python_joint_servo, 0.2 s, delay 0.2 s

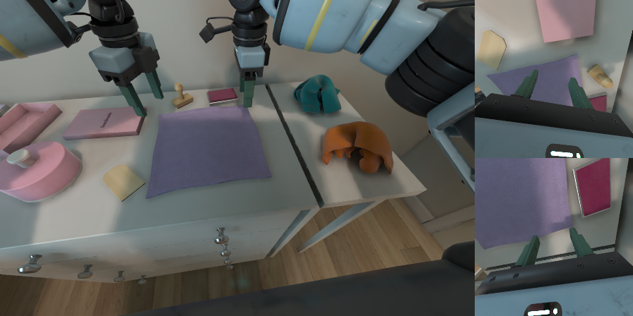R joints 136 14 -86 63 96 -99 -40, 636 -88 889, 1 1 -100, 100 -1 1, 60. L joints 141 24 -91 75 -79 99 -62, 605 141 909, 0 1 -100, 91 -40 0, 60. Torso joints 252. Base. Head -8 52. Camera 234 -11 1144, 61 -8 -79, -14 -99 0
right.servo_j([2.369, 0.239, -1.505, 1.093, 1.667, -1.723, -0.696])
right.gripper.move(0.060)
left.servo_j([2.460, 0.422, -1.585, 1.317, -1.370, 1.721, -1.079])
left.gripper.move(0.060)
torso.move(0.252)
base.move(0.000, 0.000, 0.000)
head.move(-0.139, 0.910)

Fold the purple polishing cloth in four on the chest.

right.servo_j([2.326, 0.208, -1.514, 1.055, 1.639, -1.688, -0.744])
left.servo_j([2.400, 0.385, -1.629, 1.247, -1.409, 1.646, -0.771])
